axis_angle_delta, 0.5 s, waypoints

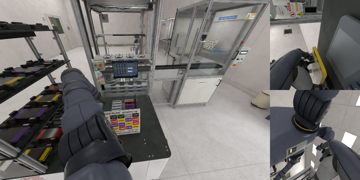R 227 -143 354, -14 98 -15, -59 4 80, 70, tips 15 -12 123, 15 101 125, 6 43 74, -10 40 66, -21 39 60. L 53 864 61, -73 27 -63, -38 -92 4, 45, tips 15 -8 124, 15 -93 126, 7 -45 63, -10 -43 56, -22 -42 51. Base. Head 57 34. Camera 98 75 643, 45 69 -57, 84 -54 0

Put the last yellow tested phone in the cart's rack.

right position: 0.0 0.0 0.0; rotation: 0.82 0.16 0.54 0.1; gripper: 7.0; thumb: 0.0 0.0 0.1; index: 0.0 0.4 -0.2; middle: 0.0 0.0 0.0; ring: 0.0 0.0 0.0; little: 0.0 0.0 0.0
left position: -10.7 6.3 -1.0; rotation: 0.85 0.18 0.50 3.6; gripper: 3.1; thumb: 0.1 -2.6 -0.4; index: 0.2 2.7 -0.1; middle: 0.0 0.0 0.0; ring: 0.0 0.1 0.1; little: 0.0 0.0 0.0
base: 0.0 0.0 0.0
